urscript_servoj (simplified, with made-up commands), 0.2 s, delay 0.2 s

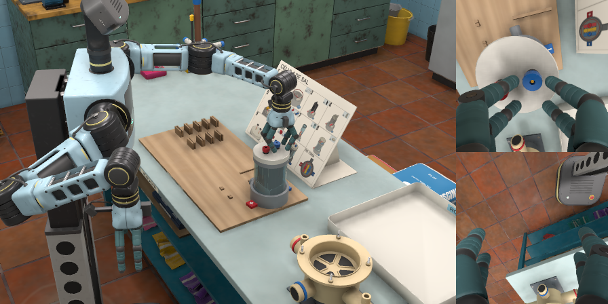R joints 109 147 -81 137 -87 115 79, 132 -491 318, 0 0 -100, 0 100 0, 112, tips 19 -66 131, 19 66 131, -19 66 131, -19 -66 131. L joints 86 11 -88 56 -94 89 57, 578 67 226, -1 0 -100, 98 21 -1, 31, tips 18 24 131, 19 -24 131, -19 -22 131, -19 22 131. Torso joints 827. Base. Camera 248 -1570 1248, 8 84 -53, 100 -10 0
right: servoj([1.8977, 2.5665, -1.4087, 2.3835, -1.5134, 2.0039, 1.3780])
right: rq_move(0)
right: set_thumb([0.019, -0.066, 0.131])
right: set_index([0.019, 0.066, 0.131])
right: set_middle([-0.019, 0.066, 0.131])
right: set_ring([-0.019, -0.066, 0.131])
left: servoj([1.4961, 0.1990, -1.5316, 0.9859, -1.6432, 1.5548, 0.9976])
left: rq_move(184)
left: set_thumb([0.018, 0.024, 0.131])
left: set_index([0.019, -0.024, 0.131])
left: set_middle([-0.019, -0.022, 0.131])
left: set_ring([-0.019, 0.022, 0.131])
set_torso([0.827])
set_base([0.000, 0.000, 0.0000])

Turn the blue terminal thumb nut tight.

left: servoj([1.4927, 0.1753, -1.5135, 0.8879, -1.6489, 1.5585, 1.8074])
left: set_index([0.019, -0.023, 0.131])
left: set_middle([-0.019, -0.023, 0.131])
left: set_ring([-0.019, 0.023, 0.131])
set_base([0.000, 0.000, 0.0002])
